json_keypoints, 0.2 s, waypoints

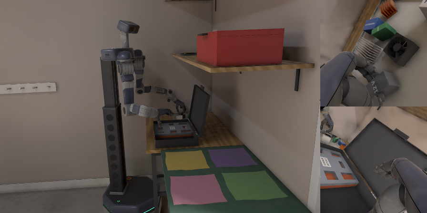R 354 -301 203, 29 44 -85, 47 71 53, 96, tips 15 -12 123, 21 106 124, 4 106 125, -13 107 122, -28 104 102. L 432 492 37, 5 20 -98, -98 22 -1, 27, tips 15 -24 124, 23 -66 126, 6 -67 125, -10 -40 60, -21 -40 54. Base. Camera 544 -1938 721, -13 96 -25, 99 12 -4
{"right": {"points": [319.0, -353.9, 304.6, 327.0, -341.9, 172.1, 381.6, -260.1, 233.6], "thumb": [14.9, -12.0, 123.1], "index": [21.1, 105.7, 124.2], "middle": [4.0, 106.3, 125.3], "ring": [-12.5, 106.7, 121.6], "little": [-28.1, 104.4, 102.2]}, "left": {"points": [426.2, 468.0, 154.0, 409.4, 497.5, 36.6, 455.3, 487.1, 36.8], "thumb": [15.1, -24.2, 124.3], "index": [23.2, -66.2, 125.5], "middle": [6.3, -66.5, 125.1], "ring": [-9.5, -39.8, 59.8], "little": [-20.6, -39.9, 54.3]}, "base": [0.0, 0.0, 0.000]}

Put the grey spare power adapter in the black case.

{"right": {"points": [319.0, -354.1, 304.5, 326.9, -342.0, 172.0, 381.6, -260.2, 233.5]}, "left": {"points": [427.1, 468.4, 154.2, 417.5, 496.4, 36.8, 448.9, 489.2, 37.0], "thumb": [16.2, -39.1, 120.6], "index": [22.3, -57.7, 123.0], "middle": [6.0, -58.9, 122.4], "ring": [-9.6, -40.8, 57.5], "little": [-20.3, -39.9, 53.6]}}
